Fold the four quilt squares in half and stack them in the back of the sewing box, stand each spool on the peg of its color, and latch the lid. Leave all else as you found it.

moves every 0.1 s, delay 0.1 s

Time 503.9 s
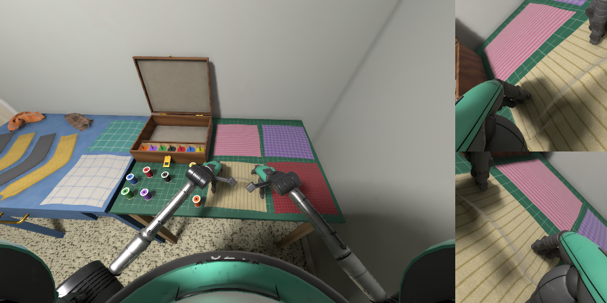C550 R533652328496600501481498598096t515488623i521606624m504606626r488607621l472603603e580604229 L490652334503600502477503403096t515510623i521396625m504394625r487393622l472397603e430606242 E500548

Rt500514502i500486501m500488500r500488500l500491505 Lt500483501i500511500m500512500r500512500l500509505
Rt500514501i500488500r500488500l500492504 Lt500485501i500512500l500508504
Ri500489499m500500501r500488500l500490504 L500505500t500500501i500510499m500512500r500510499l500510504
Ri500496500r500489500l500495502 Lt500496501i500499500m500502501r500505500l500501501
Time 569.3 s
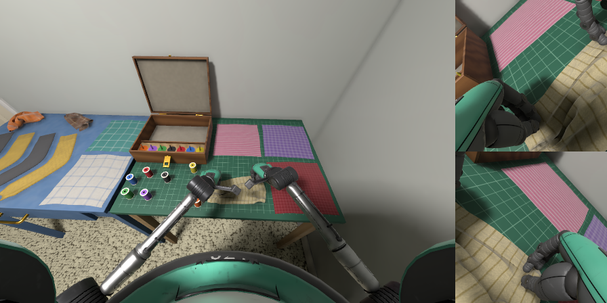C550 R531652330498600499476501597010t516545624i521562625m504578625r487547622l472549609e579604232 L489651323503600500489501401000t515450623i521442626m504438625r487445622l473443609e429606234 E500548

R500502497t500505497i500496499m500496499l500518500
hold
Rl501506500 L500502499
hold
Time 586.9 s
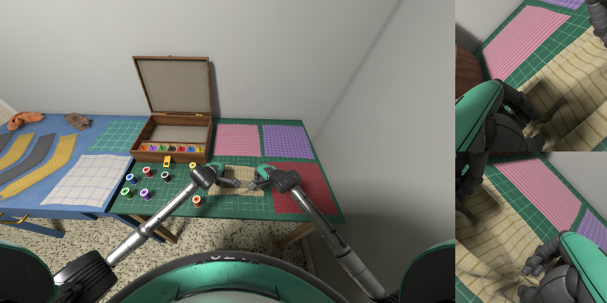C550 R535652329497600501481499598016t515530624i521556625m504566626r487555622l472557609e580604230 L493651332503600501477502403020t515470624i521438626m504433625r488441621l473439610e426604246 E500548

L499501500r500501500
R500501499t500505499i499497499m500495499r500499500l500499500 Lm500502500
R500501499t500503499 Lt500496499i500502499m500503499r500502500l500502500
Rl500499500 Li500502499m500503499
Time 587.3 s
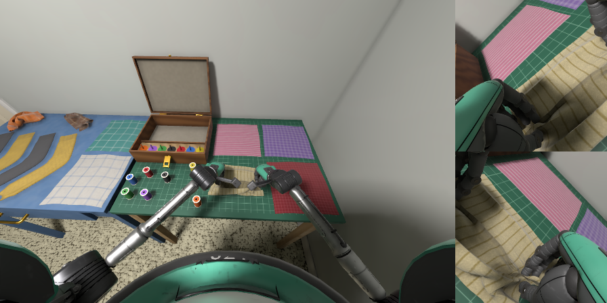C550 R535652329497600500481499598008t516535623i521553624m504563625r487554622l472556609e579604230 L493651332503600501477502403011t515465623i521442625m504435625r488442621l473440610e426604246 E500548

Rt500503499i500498500r500499500l500499500 Li500502500
Rm501497499
hold
Rm500497499r500499500l501499500 Lt500499500i500501500m500502500r500501500l500501500
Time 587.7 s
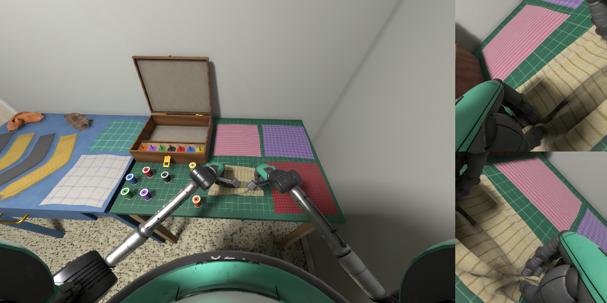C550 R534652329497600500481499598006t515536623i521553625m504562625r487553622l472555609e579604230 L493651332503600501477502403007t515463623i521444624m504438624r488444621l472442609e426604246 E500548

hold
Li500501500r500501500
L500501500t500498500i500502500m500502500r500501500l500501500
R501500499i500498499 Lr500501500
Lm500502500r500501500l500501500
R500501500 Lt500497499i500502499m500502500r500502500l500502500
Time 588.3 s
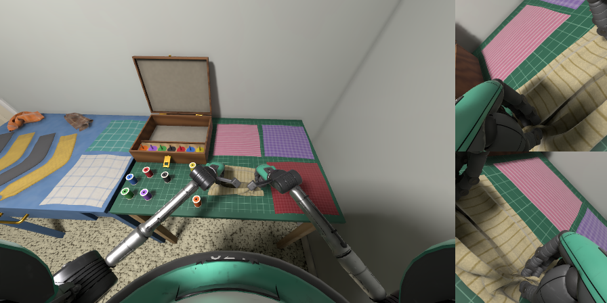C550 R535652329497600500481500598006t515536623i521553624m504561625r487552622l473554609e580604230 L493651332503600501477502403005t515462623i521445625m504439625r488445621l472443609e426604246 E500548

L500501499m500503500
hold
Ri500498500
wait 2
Rt500504499m500498500r500499500l500499500 Li500502500
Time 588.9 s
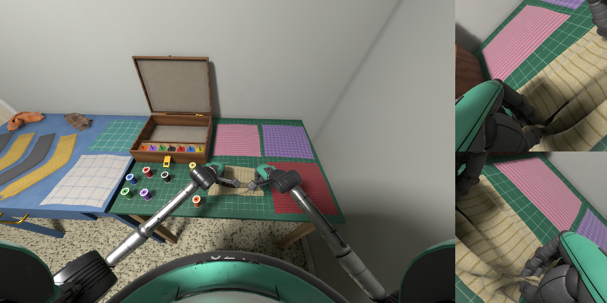C550 R535652329497600500481499598005t515535623i521552625m504560625r487552622l473554609e580604230 L493651332503600501477502403003t515461623i521446625m504440625r488447621l472445609e426604246 E500548

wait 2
R500499500i500498499 L500499499
R500497500 L500496499r500501500
R500493500 L500493500l500501500
R500490500 L500490501499501500500t501497500m500501500
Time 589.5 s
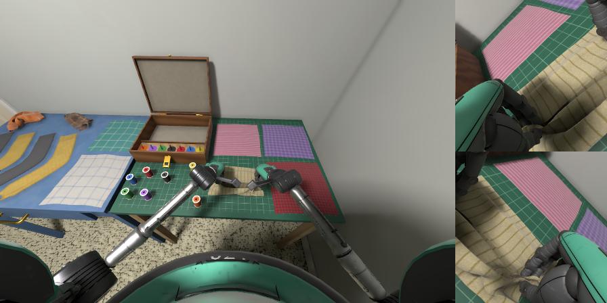C551 R535650329497600500481500598004t515536623i521552625m504559625r487552622l473553609e580604230 L493650332503600501477502403002t515461623i521446625m504442625r488448621l472446610e426604246 E500548

R500489501 L500488501
R500488501 L500487500i500503499
R500487501501500500500 L500487500t500497499m500501500r500501500l500501500
R501487500 L500487501501500500500
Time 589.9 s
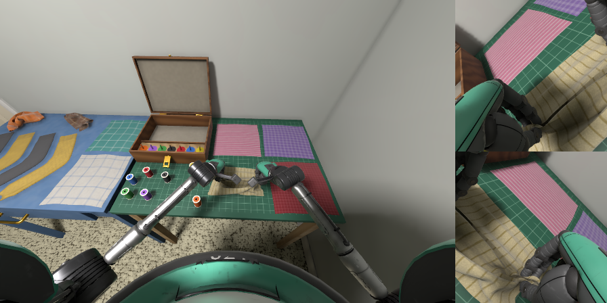C551 R535645329497600501481499598004t515536623i521552625m504559625r487552622l473553609e580604230 L493645332503600500477501403001t515461623i521446625m504443625r488448621l472446610e425604247 E500548

R501487500501500500500 L499487500i499504499
R500487501r500499500 L499487500501500500500
R500487501501500500500 L500487500501500500500
R500487501 L500488500501500500500t501496499m500501500r500501500
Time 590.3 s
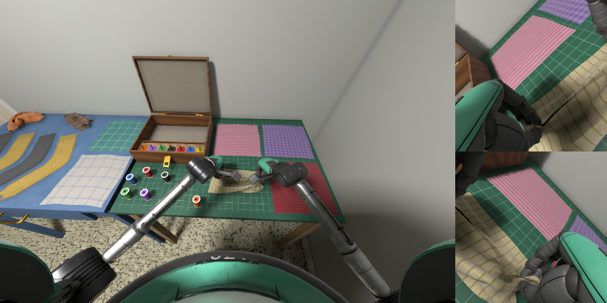C550 R535640329497600502481498598004t515536623i521552625m504559625r487551622l473553609e581603231 L492639332503600502477503403001t515461623i521447625m504443625r488449621l472447609e425604247 E500548

R500487500501500500500 L500488501501500500500
R500487501 L500487501
R500487501501500500500 L500487500501500500500i500504499l500501500
R500487501502500500500 L499487500
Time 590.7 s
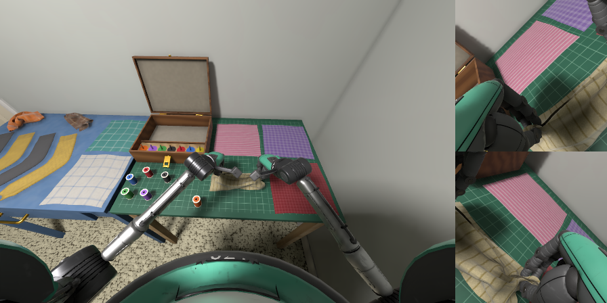C550 R535634330497600503481496598004t515536623i521552625m504559625r487551622l473553609e581603232 L492633333503600504477504403001t515461623i521446625m504444625r488450621l472447610e425603248 E500548

R501487501 L499487501501500500500
R501487501 L500487501
R501487501501500500500 L500487501501500500500t501495499
R500487501 L499487501
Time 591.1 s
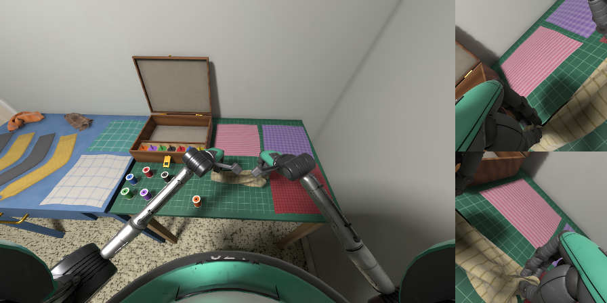C550 R535628330497600506481494598004t515536623i521552625m504559625r487551622l473553609e582603233 L492628333503600505477506403001t515461623i521447625m504444625r488450621l472448609e425603249 E500548

R500488501501500500500 L499487501501500500500m500501500r500501500
R500488501 L500487501i500505498l501501500
R501487501501500500500 L500487501501500500500m500502499
R501487502501500500500 L499487501
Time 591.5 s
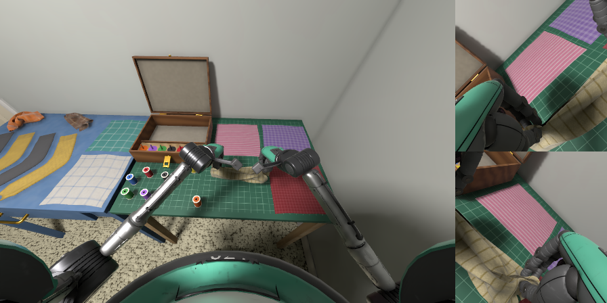C550 R535623331497600507481493598004t515536623i521552625m504558625r487551622l473553609e582603234 L492622334503600506477507403001t515461624i522447625m504444625r488451621l473449610e425603251 E500548

R501488502501500500500 L499488501501500501500t500495498
R500490501501500500500 L500490501
R500493500 L500493501501500500500
R500495501 L500495501
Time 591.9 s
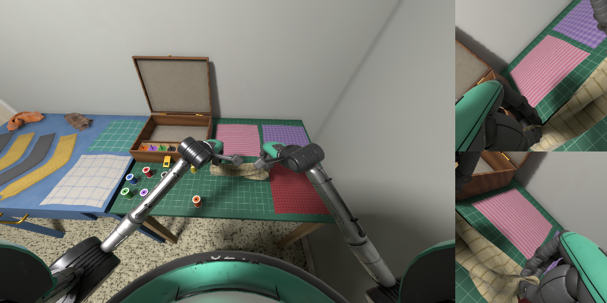C550 R535619331497600508481491598004t515536623i521552625m504558625r487551622l473553609e582603236 L492618334503600508477508403000t515461623i522447625m504445625r488451621l473449609e425602252 E500548

R500497501
hold
L500499500
hold
hold
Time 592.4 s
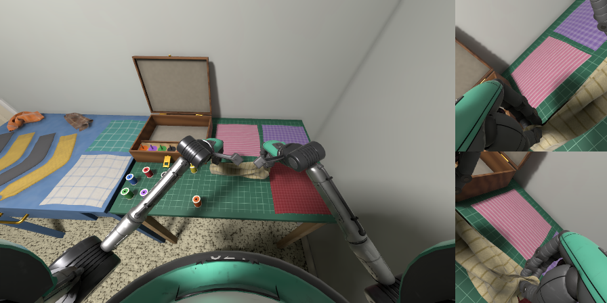C550 R535618332497600508481491598004t515536623i521552625m504558625r487551622l473553609e582603236 L492617334503600508477509403000t515461623i522447625m504445625r488451621l473449609e425602253 E500548

hold
R501497502502500500500 L500498502501500500500
R501494504503500500500 L500495505503500500500
R501491507504500500500 L500491508504500500500
R501489511505500499500t501504499 L500488510505500500500
